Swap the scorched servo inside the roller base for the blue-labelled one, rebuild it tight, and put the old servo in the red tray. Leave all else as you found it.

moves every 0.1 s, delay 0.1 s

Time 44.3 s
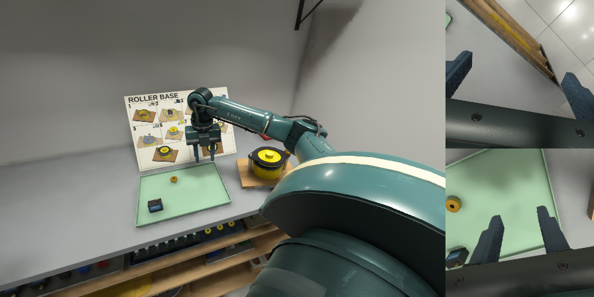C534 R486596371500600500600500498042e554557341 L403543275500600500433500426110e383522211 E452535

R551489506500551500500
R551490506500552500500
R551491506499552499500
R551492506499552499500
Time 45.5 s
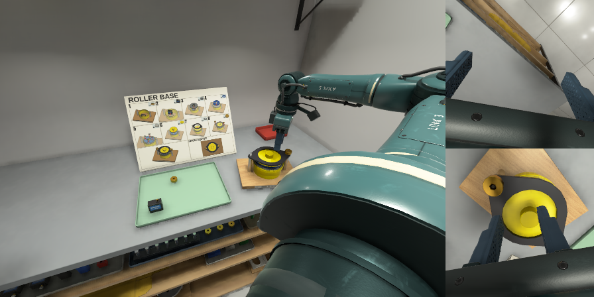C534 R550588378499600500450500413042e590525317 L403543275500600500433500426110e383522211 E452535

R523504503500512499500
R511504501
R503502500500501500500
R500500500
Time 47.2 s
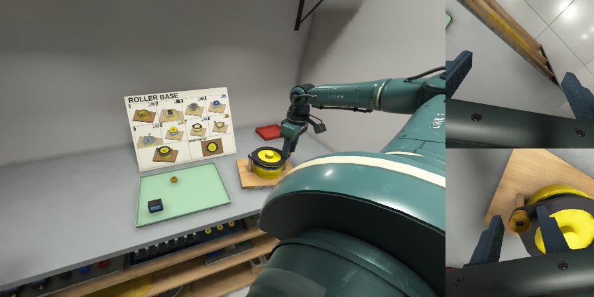C534 R558597379500600500427500431037e591523315 L403544275500600500433500426110e383522211 E452535

hold
hold
hold
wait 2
R500500500500477500500
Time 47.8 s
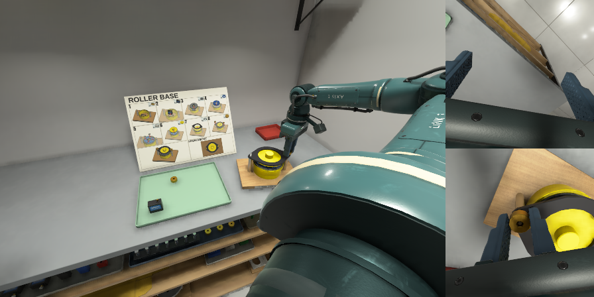C534 R558597379500600500427500431024e591523314 L403544275500600500433500426110e383522211 E452535

R500500500500454500500
R500500500500444500500
R499500500500444500500e501506501
R499500500500444500500
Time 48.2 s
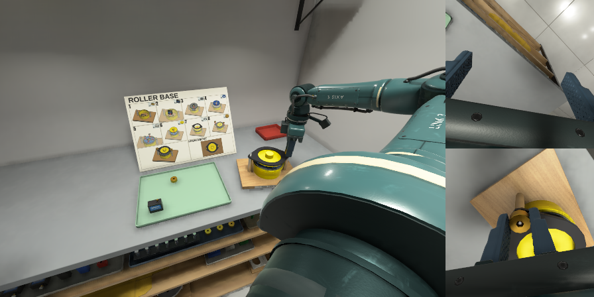C534 R558597379500600500493500400024e592524314 L403544275500600500433500426110e383522210 E452535

R499500499499443501500
R500500499499444501500
R500500499499443500500
R500500499500443500500e502505499
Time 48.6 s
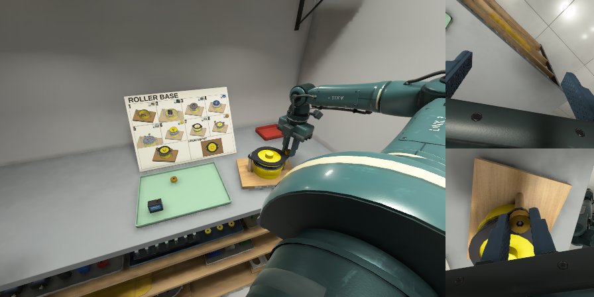C534 R558597380500600500569500428024e592525314 L403544275500600500433500426110e383522210 E452535

R500500499500443500500
R500500499499444500500
R500500499499443500500
R500500498499444500500
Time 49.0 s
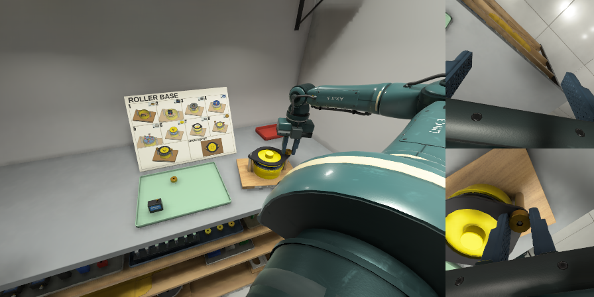C534 R558597380500600500600500503024e592526314 L403544275500600500433500426110e383522210 E452535

R500500498499444501500
R501500499499443501500
R501500499500444500500e502505499
R501500499500443500500
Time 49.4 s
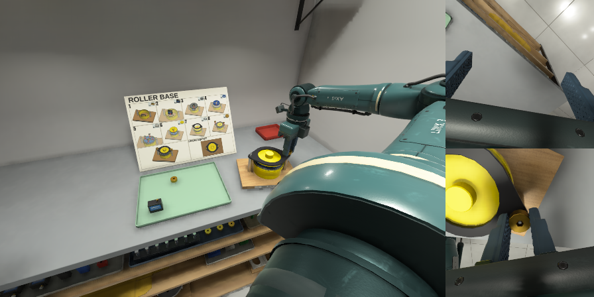C534 R558597380500600500565500576024e593527314 L403544275500600500433500426110e383522211 E452535

R501500499499444500500
R501500499499444500500
R501500499499444500500
R501500499499444500500
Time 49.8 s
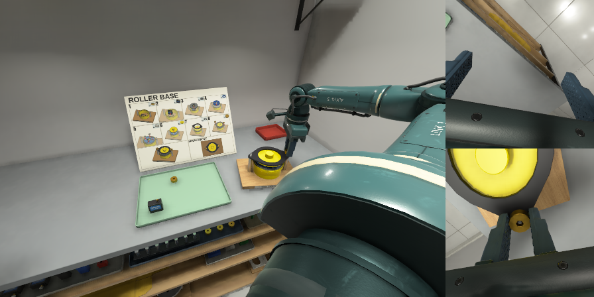C534 R558597379500600500487500599024e593528314 L403544275500600500433500426110e383522210 E452535

R501500499499443500500
R501500499499444500500e501505500
R501500499499444500500
R501500500499444500500
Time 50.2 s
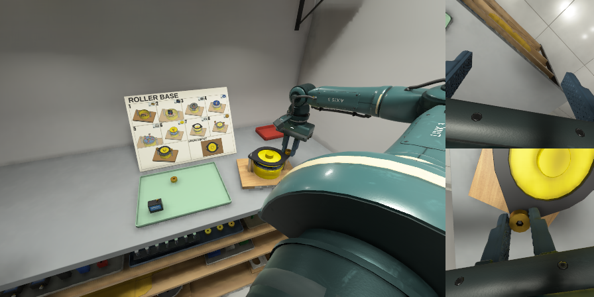C534 R558597379500600501418500557024e593529314 L403544275500600500433500426110e383522210 E452535

R501500500499444500500
R501500500499443500500
R501500500499447500515
R500500500500467500508
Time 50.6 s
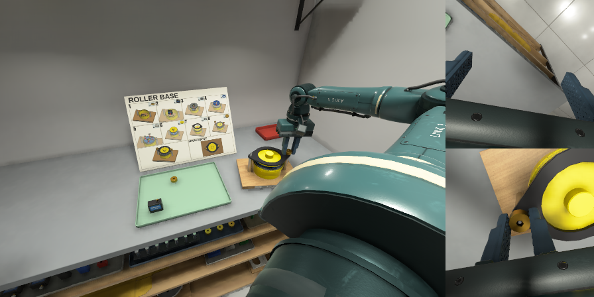C534 R558597379500600500402500479024e593529314 L403544275500600500433500426110e383522211 E452535

R500500500500488500500
hold
hold
R500500500
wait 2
